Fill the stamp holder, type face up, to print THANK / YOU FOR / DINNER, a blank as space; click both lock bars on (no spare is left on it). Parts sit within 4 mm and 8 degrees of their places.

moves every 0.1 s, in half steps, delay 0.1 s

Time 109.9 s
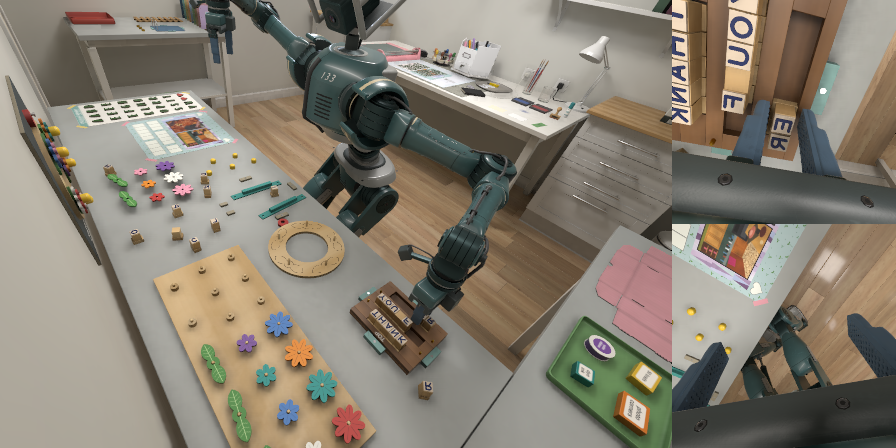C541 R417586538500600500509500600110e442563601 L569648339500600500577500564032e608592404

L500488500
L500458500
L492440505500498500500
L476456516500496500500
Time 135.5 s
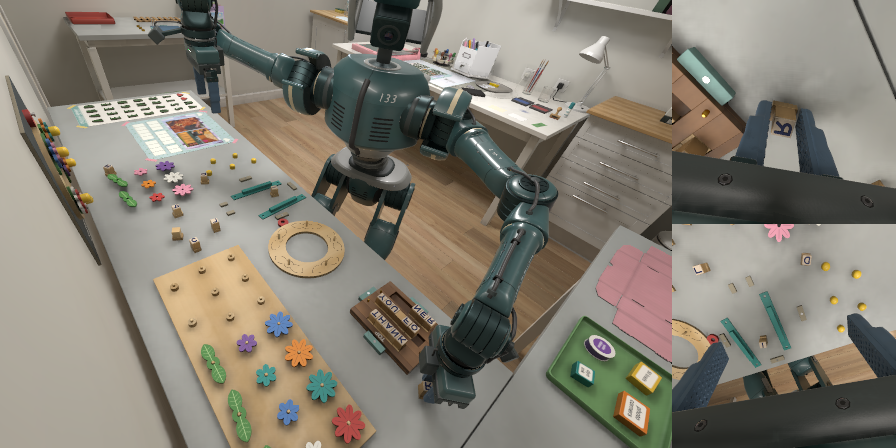C541 R433586442500600500447500585110e414563507 L566651303500600500486500401020e605582365

hold
hold
L500492500500500500493
L500460500
L500428507500506500500
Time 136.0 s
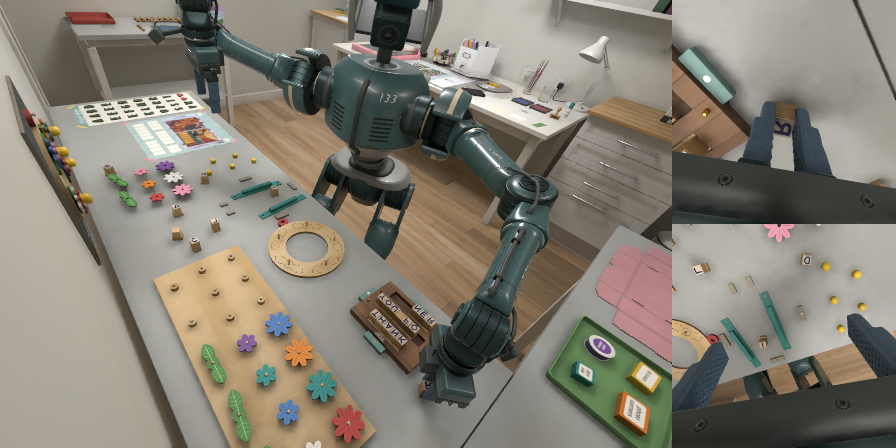C541 R433586442500600500447500585110e414563507 L566650303500600500486500401017e605582365

L503426542500538500500e547460512
L509448578500570500500e577466523
L511480602500590500500e586482528
L509506606501596498500e578498533
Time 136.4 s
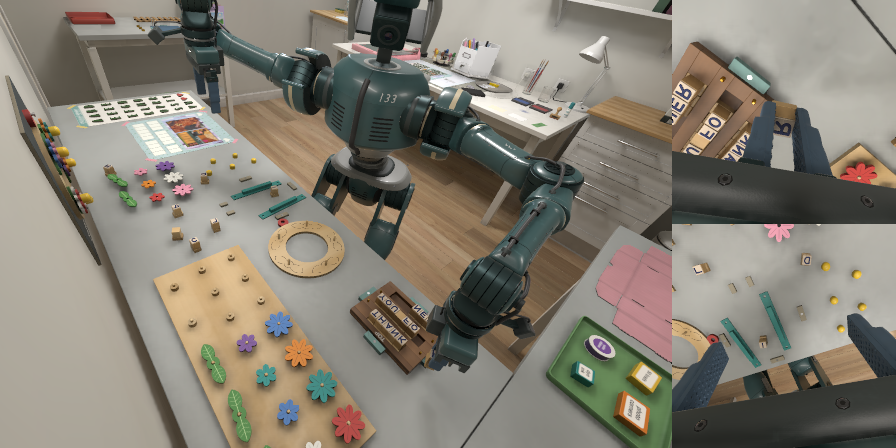C541 R433586442500600500447500585110e414563507 L567637313500600499455499411017e614575368

L505532573503568499500
L503554534503530499500
L499542506
L500520500
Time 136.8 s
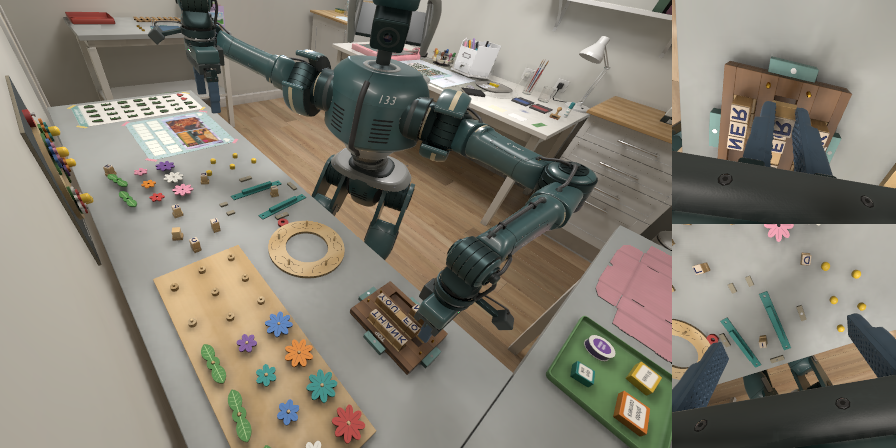C541 R433586442500600500447500585110e414563507 L567644326500600500424500435017e625577372

hold
hold
L500502500
L497504501
L496508502
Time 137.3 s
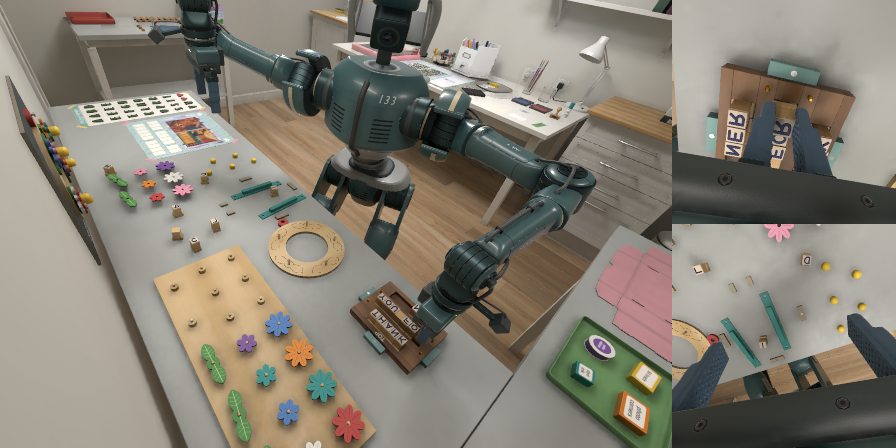C541 R433586442500600500447500585110e414563507 L567645326500600500424500435017e625578372

L496510502502502501500
L497510501
L497510501
L499510502
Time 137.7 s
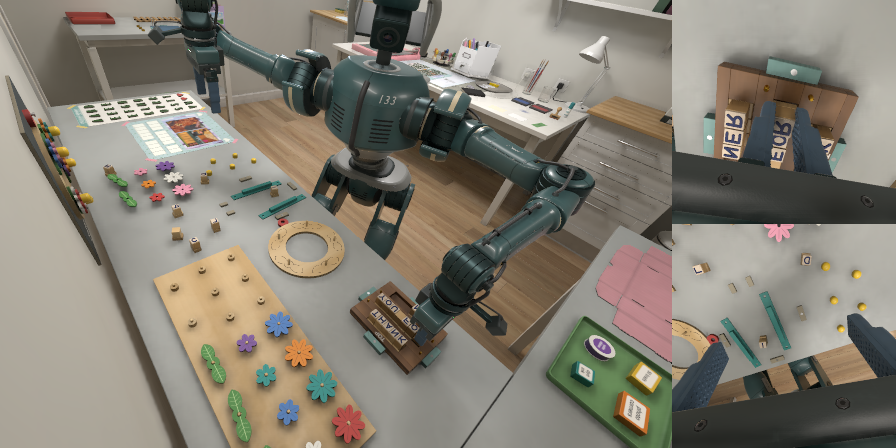C541 R433586442500600500447500585110e414563507 L567647326500600501423500436017e624578372

L500510500
L500510500
L500508500
hold
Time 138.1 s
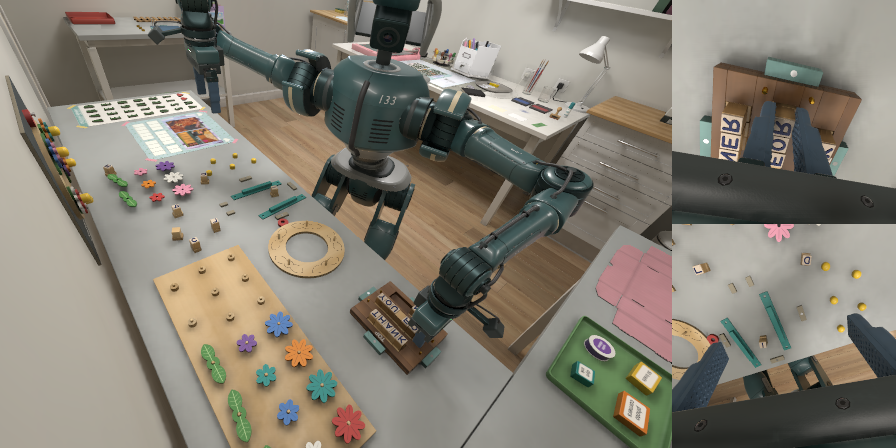C541 R433586442500600500447500585110e414563507 L566649326500600501423500436017e624579372

hold
R500500500500500500460 L500504500500500500517
R500500500500500500460
R500500500500500500460
R500500500500500500460
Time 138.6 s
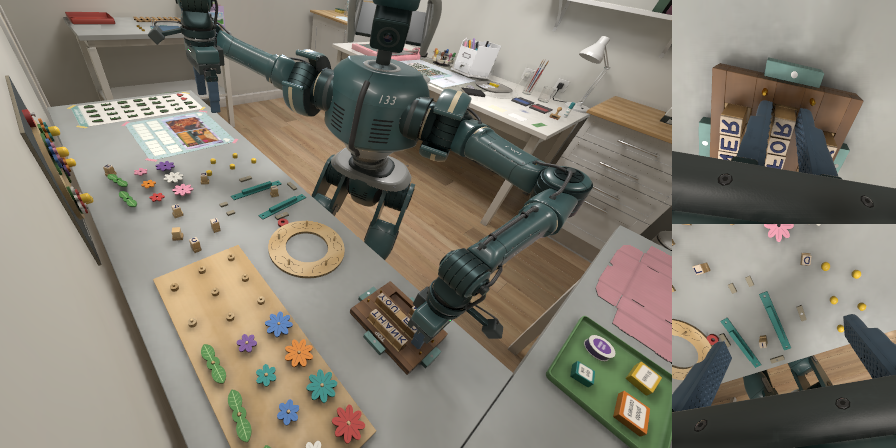C541 R433586442500600500447500585100e414563507 L567650326500600501423501436027e624579372

R500500500500500500460
R500500500500500500460
R500500500500500500462
hold
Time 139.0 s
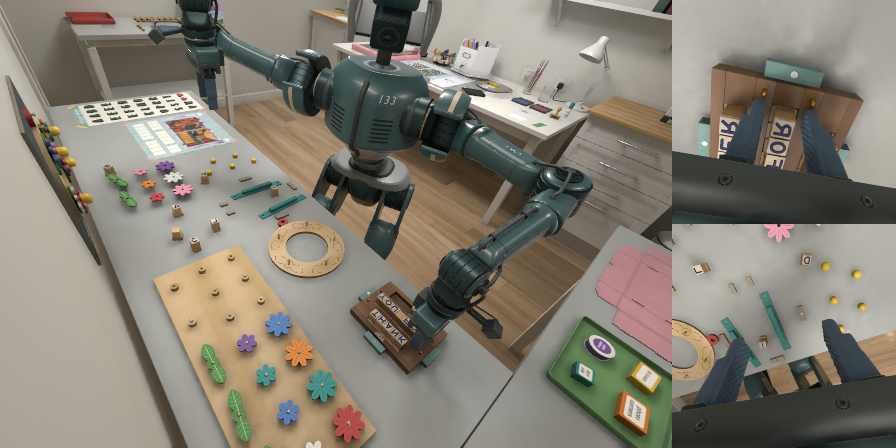C541 R433586442500600500447500585064e414563507 L566650326500600501423500436034e624579372

hold
hold
hold
hold
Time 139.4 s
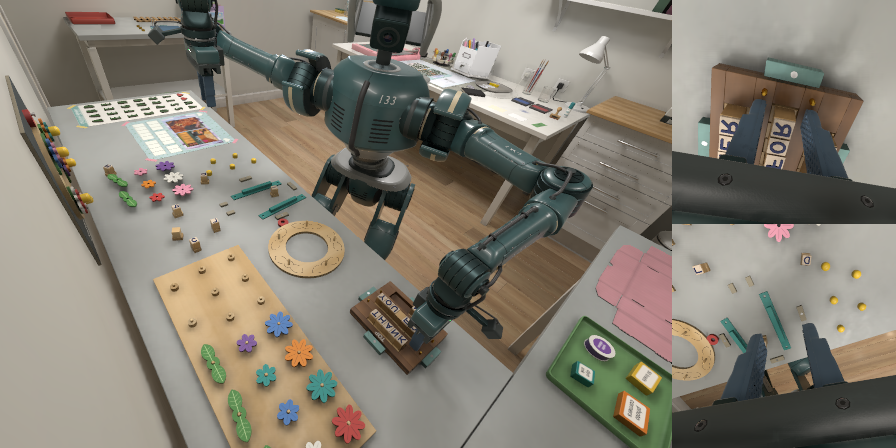C541 R433586442500600500447500585035e414563507 L566650326500600501423500436034e624579372

R496502500500502500500 L500492500
R478514501500506500500 L502462501
R454532503500514500500 L502436508
R421554504500526500500 L511440532500506500500
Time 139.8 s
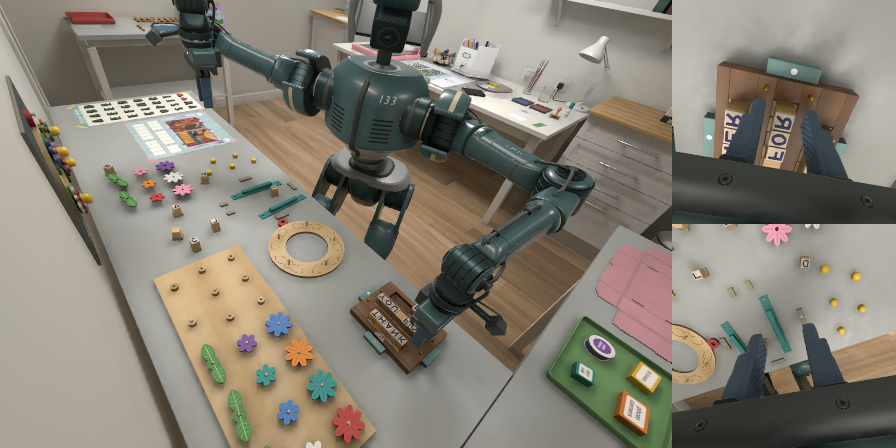C541 R430588442500600500449500586035e414564508 L567645326500600501424500436034e624578372

R395572504500534500500 L523460563500514500500e550482530
R379580507500538500500e500536531 L539464598498522499500
R375582506500538500500e501526522 L548456625498526499500
R372584507499540502500e500520512 L551452636501528498500
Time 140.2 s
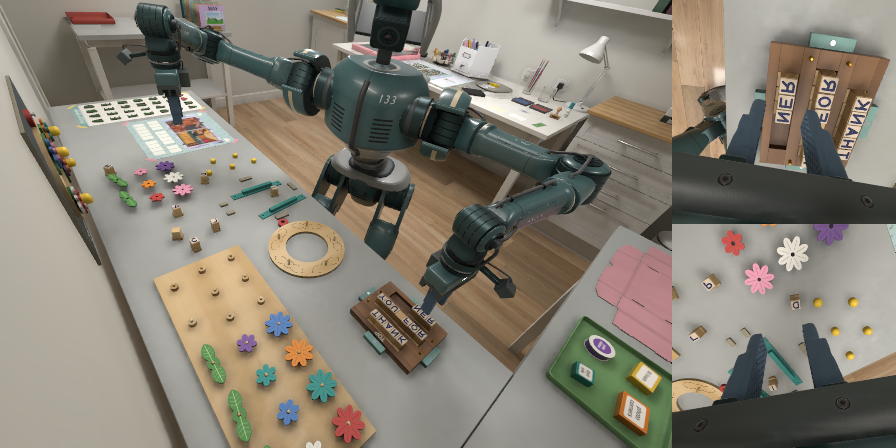C541 R408602443501600500471500596035e414572513 L572635342500600500417500445034e634574378

R373586505499540502500e498516499 L547458627501526498500
R373586505499540502500e494506482 L534466598501520498500
R373584505499540502500e493500470 L523480566503514499500
R371584504499540502500 L510490530503508499500
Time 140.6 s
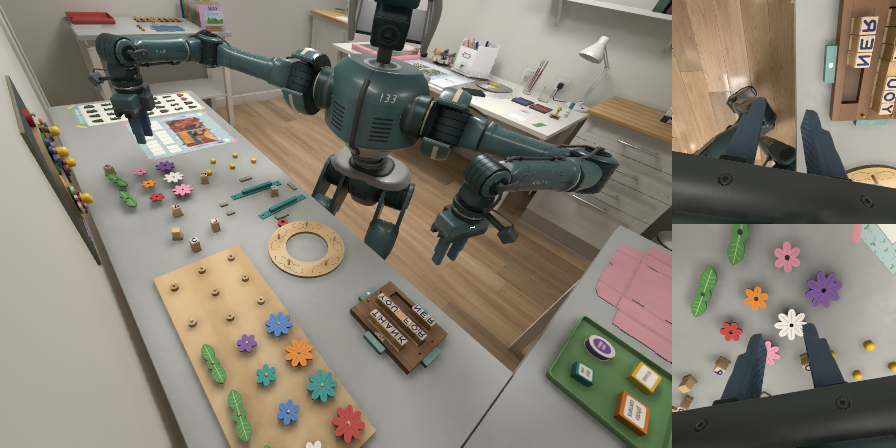C541 R382620445501600500500500600035e413575513 L580626365500600499409500459034e649576392

R374582503499538502500
R389568503501536503500 L500500500
R406552501499530502500
R433542499499522502500
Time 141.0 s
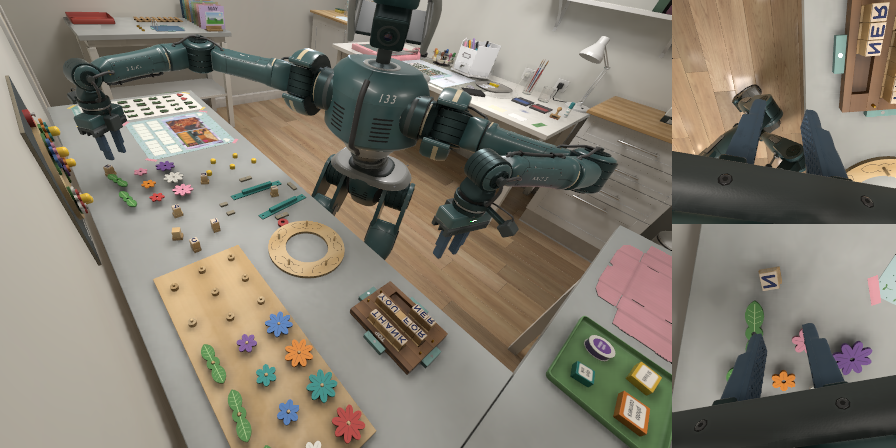C541 R358636446501600501526499597035e411575501 L581625367500600500408500461034e651577393

R457536497499512502500
R481520496499506502500
R493506496
hold
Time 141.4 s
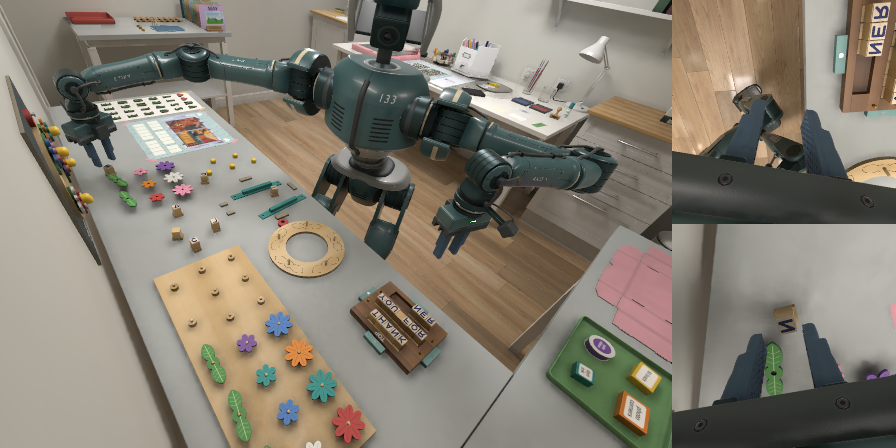C541 R350642446501600500534500594035e410578490 L581626367500600500408500461034e651577393

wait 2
R499500502
R496506507500496500500
R494512510500494500500
R495520509500494500500
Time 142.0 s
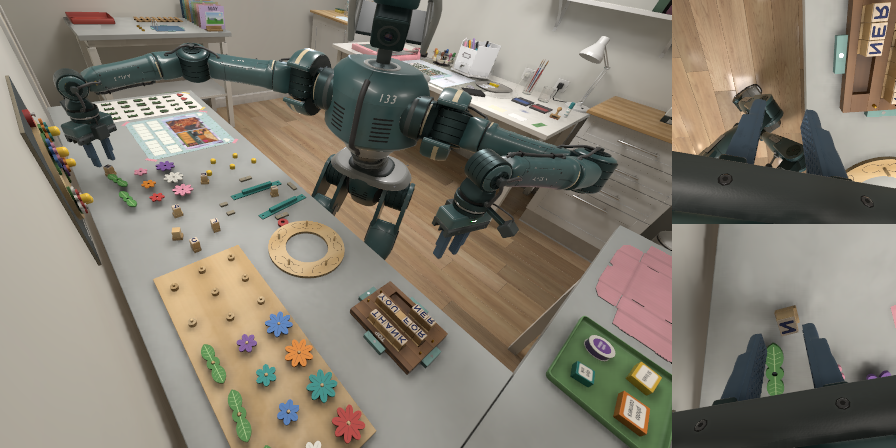C541 R350642447500600500533500594035e410578490 L581626367500600500408500461034e651577393

R498526503
R500528500
R500526500
R500516500
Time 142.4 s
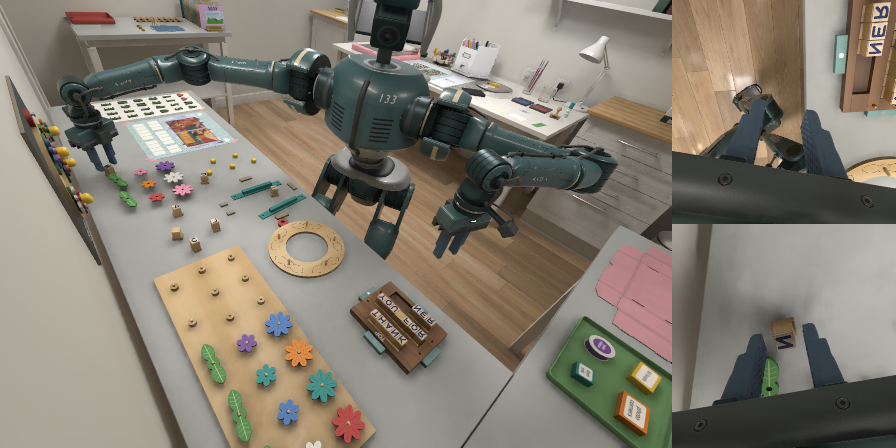C541 R349647448500600500531500595035e410580489 L581626367500600500408500461034e651577393

hold
hold
hold
R500500500500500500477
hold
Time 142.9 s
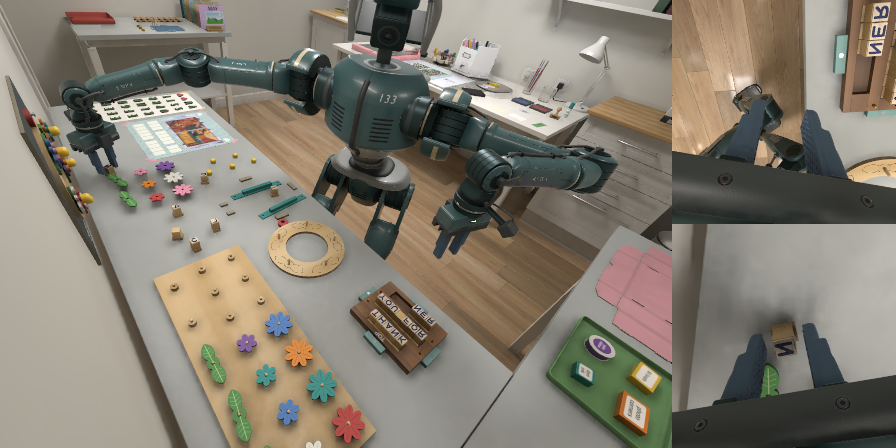C541 R349649448500600500531500595035e410581489 L581626367500600500408500461034e651577393

hold
hold
hold
hold
R500478500500500500493
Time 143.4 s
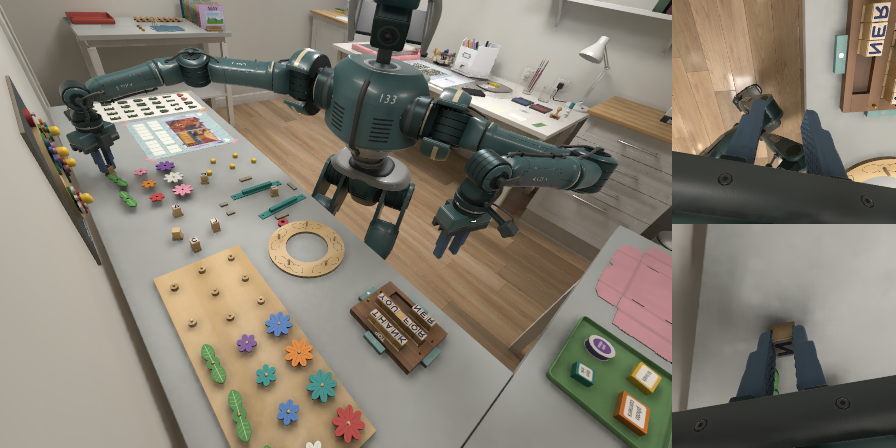C541 R349649448500600500531500595017e410581489 L581626367500600500408500461034e651577393

R500440500
R511422493500502500500
R533434487
R565460474502504501500
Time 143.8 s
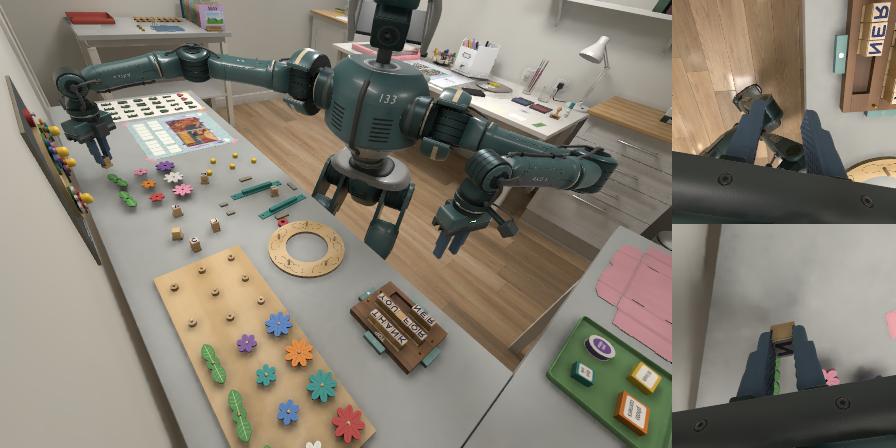C541 R350639447500600500531500595017e410577491 L581626367500600500408500461034e651577393

R598484461500508500500e504486556
R622496452500510500500e504488547
R635500446501510498500
R642502443501510498500
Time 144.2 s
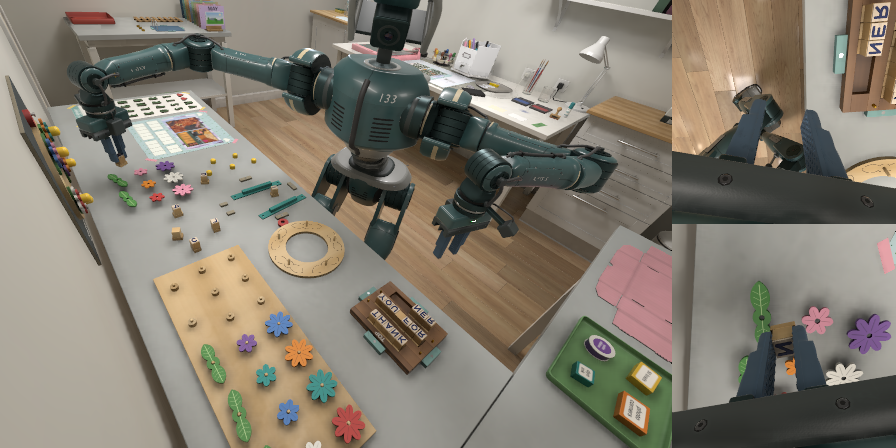C541 R368634440499600500536500593017e411574501 L581625367500600500408500461034e651577393

R647502442499510497500
R647502442498510499500
R646502441499510497500
R647502439501510498500e499478443
